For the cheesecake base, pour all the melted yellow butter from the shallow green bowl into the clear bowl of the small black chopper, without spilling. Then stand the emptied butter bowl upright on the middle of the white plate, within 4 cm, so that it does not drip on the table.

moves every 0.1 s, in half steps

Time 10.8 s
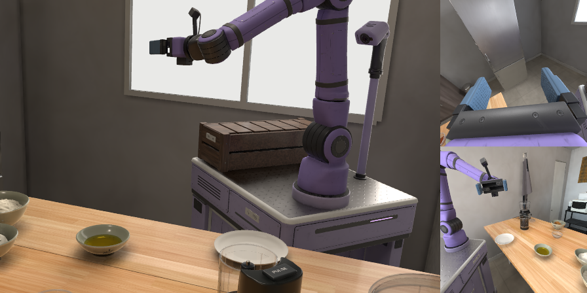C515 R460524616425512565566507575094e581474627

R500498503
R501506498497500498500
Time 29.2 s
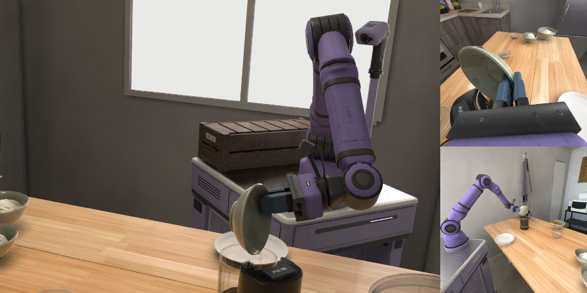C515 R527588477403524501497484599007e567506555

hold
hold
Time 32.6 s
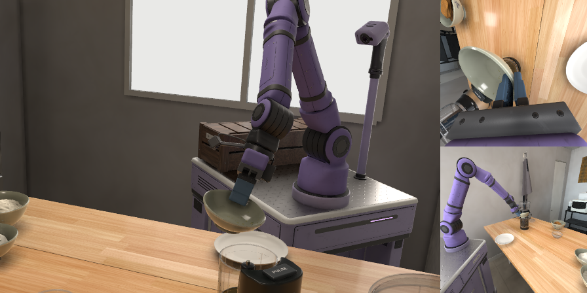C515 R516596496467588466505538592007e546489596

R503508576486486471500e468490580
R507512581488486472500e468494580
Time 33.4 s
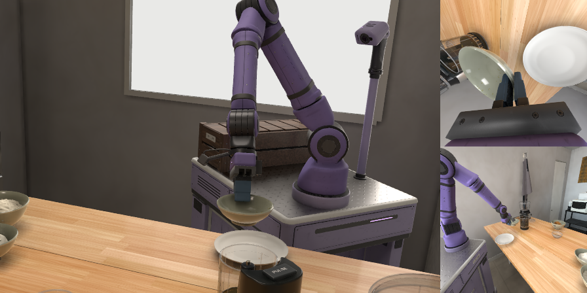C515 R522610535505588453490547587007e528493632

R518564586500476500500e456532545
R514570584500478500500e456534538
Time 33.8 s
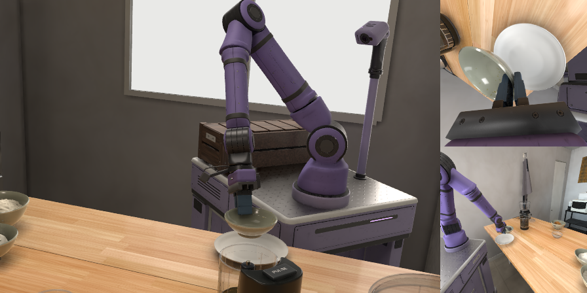C515 R525624550512588454476547585007e519500640

R512568560500484500500
R509554543500488500500
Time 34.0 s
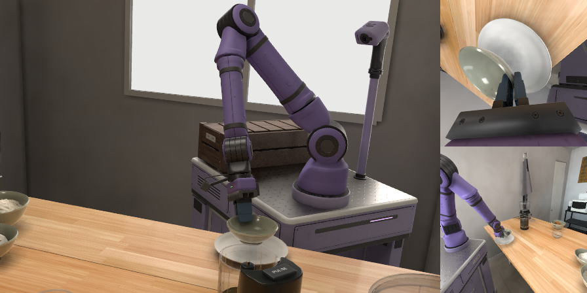C515 R526634558516588456470547583007e514504640

R506538526500492500500
R504518512
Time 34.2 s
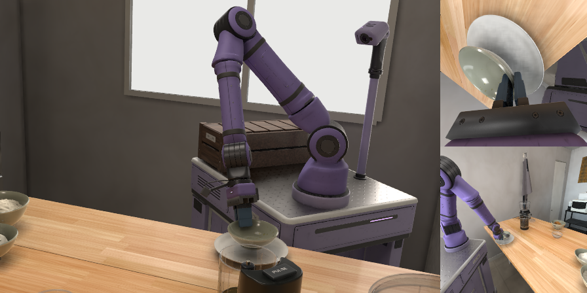C515 R527638560517588456468547582007e512506638

R502506504
R500498503
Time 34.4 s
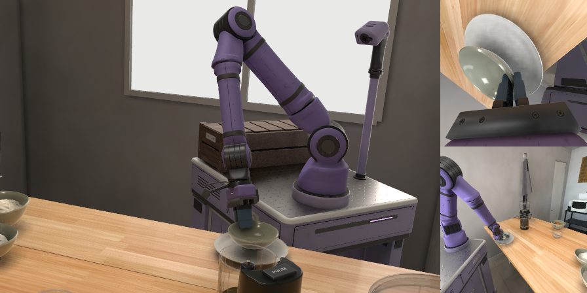C515 R527638560517588456468547582007e512506637

hold
hold
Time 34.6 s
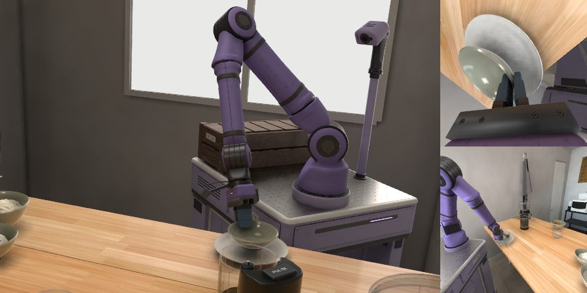C515 R527638560516588456468547582007e512506637

hold
hold
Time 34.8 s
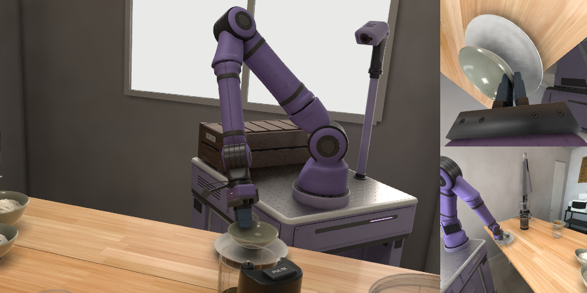C515 R527638560516588456468547582007e512506637

R500500500498500499500
hold
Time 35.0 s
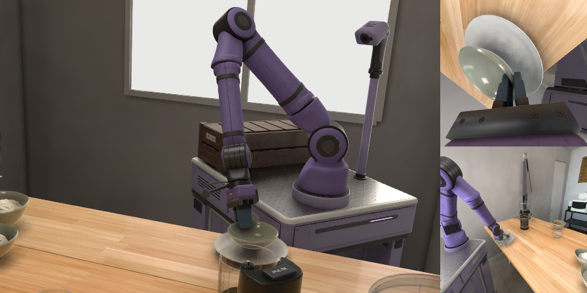C515 R526638560517588456468547582007e511506637

hold
hold
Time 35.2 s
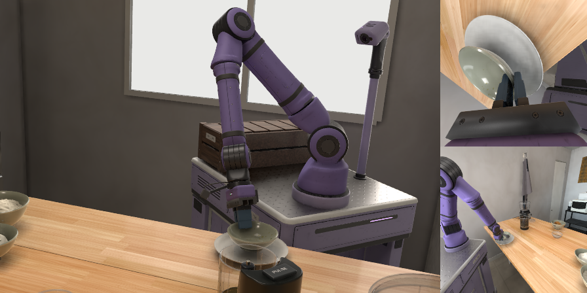C515 R526639560517588456468547582007e511507637

R502500501
R502504501
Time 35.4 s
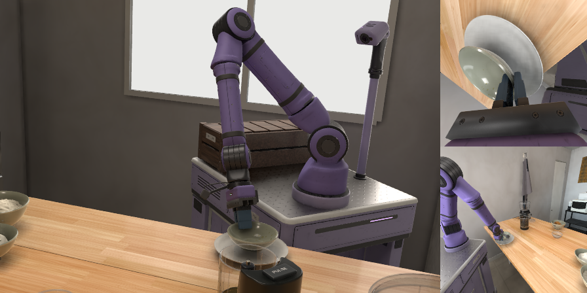C515 R526639560517588456468547582007e511507637

R502506501
R500506503
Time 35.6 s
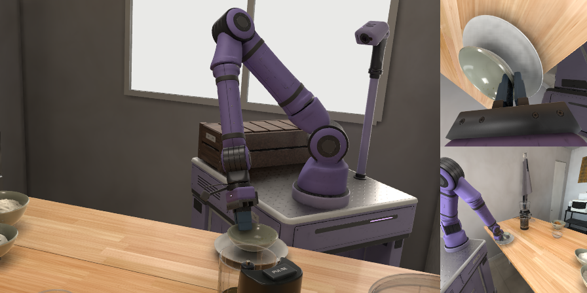C515 R526640559517588456468547582007e511507636

R500506503
R503506502
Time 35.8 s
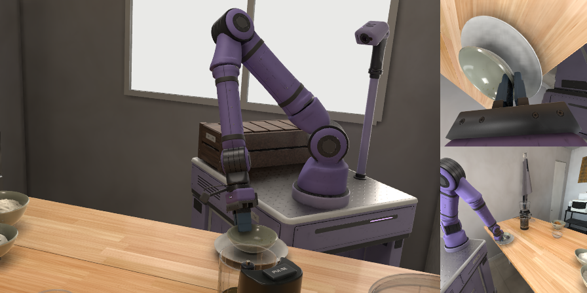C515 R526641560517588456468547582007e510507635

R503506502
R502504501
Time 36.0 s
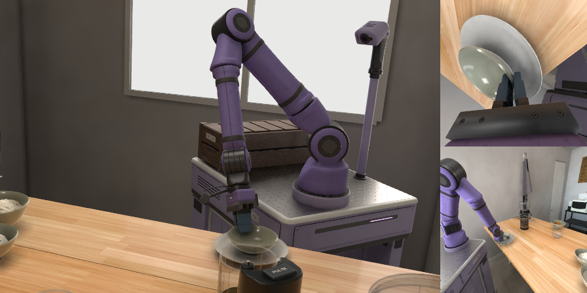C515 R527641560517588455468548582007e510507633

R500496503
hold
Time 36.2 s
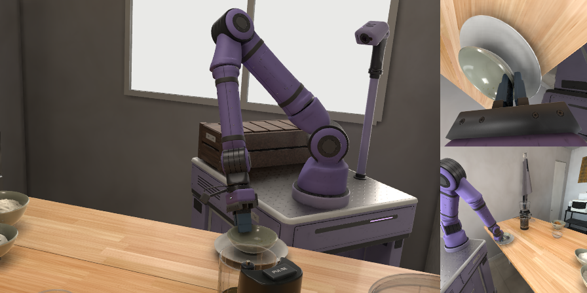C515 R526641560517588456468547582007e510507634

hold
hold
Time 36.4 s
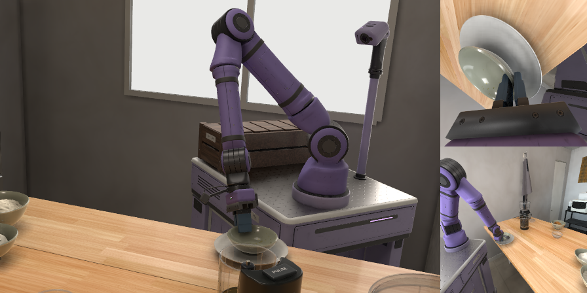C515 R526641560517588456468547582007e510507634

hold
hold
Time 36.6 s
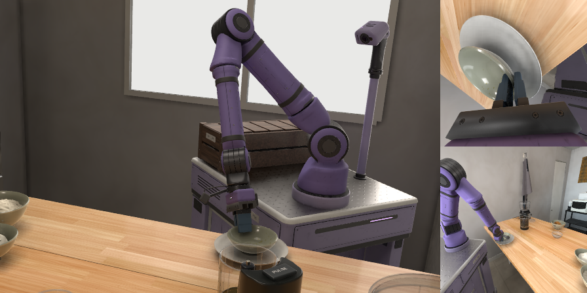C515 R526641560517588456468547582007e510507634

R502498501500500500523
hold
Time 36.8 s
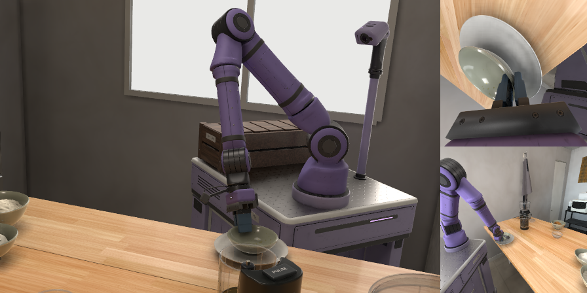C515 R527641559517588456468547583019e510507633

hold
hold
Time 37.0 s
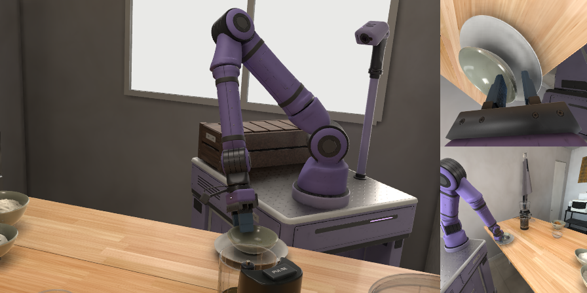C515 R526641559517588456468547583030e510507633

R501492506
R497480510
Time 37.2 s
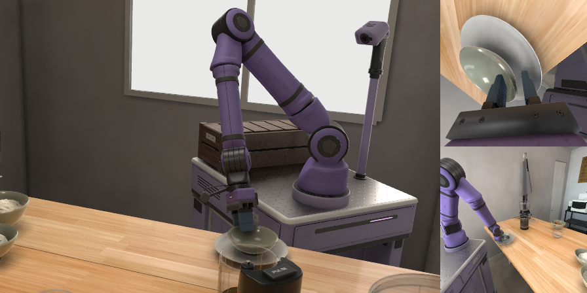C515 R526640560517588456468547582030e510507635

R495462518500500500523
R490440527e522490597
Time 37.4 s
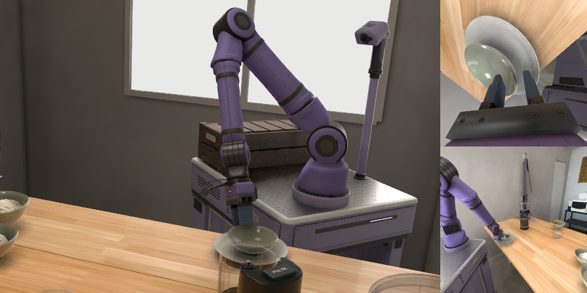C515 R525635562517588456468547583047e511507642

R490424532500500500540e534490615
R491418533498500499540e540494617
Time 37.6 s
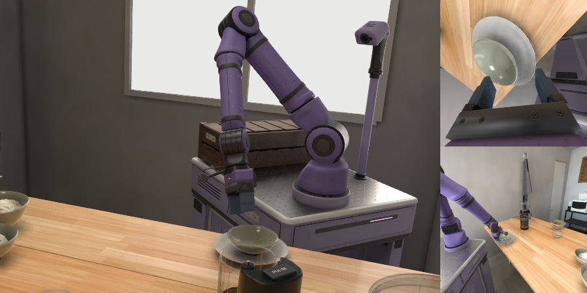C515 R524627566517589457468546583085e515505654

R492428529e537498597
R495448518e527502566
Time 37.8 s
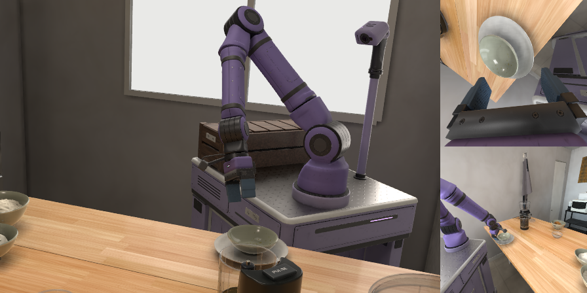C515 R523619568517588456468547582094e520504665

R497470508500500500500e513502534
R499488504
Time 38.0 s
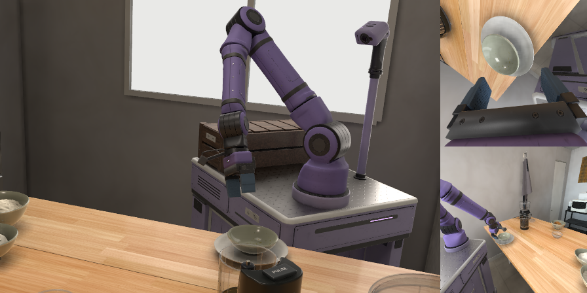C515 R523617569517588456468547583094e522504669

hold
hold
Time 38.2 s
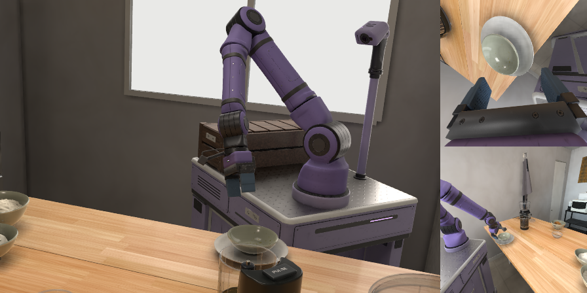C515 R523617569517588456468547583094e522505669

hold
hold
